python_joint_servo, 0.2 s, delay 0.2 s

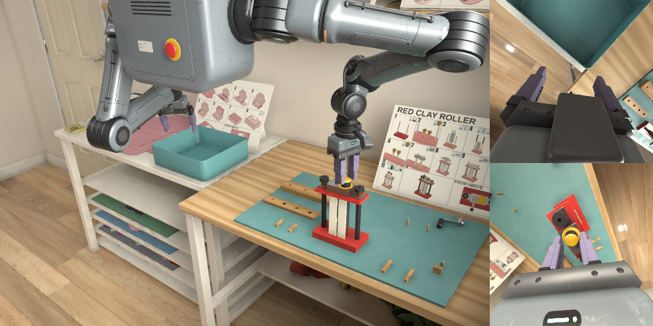R joints 69 69 -107 134 -66 -30 78, 252 -288 216, 1 1 -100, -95 33 0, 33. L joints -31 -3 13 137 42 -91 -25, 255 382 227, 23 12 -97, 49 -87 2, 94. Torso joints 684. Base. Camera -712 -811 783, 66 61 -43, 65 -76 -7
right.servo_j([1.201, 1.199, -1.864, 2.333, -1.155, -0.530, 1.370])
right.gripper.move(0.033)
left.servo_j([-0.549, -0.050, 0.234, 2.392, 0.740, -1.594, -0.434])
left.gripper.move(0.094)
torso.move(0.684)
base.move(0.000, 0.000, 0.000)

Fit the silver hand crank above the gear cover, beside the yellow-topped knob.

right.servo_j([1.240, 1.376, -1.794, 2.370, -1.084, -0.428, 1.339])
right.gripper.move(0.030)
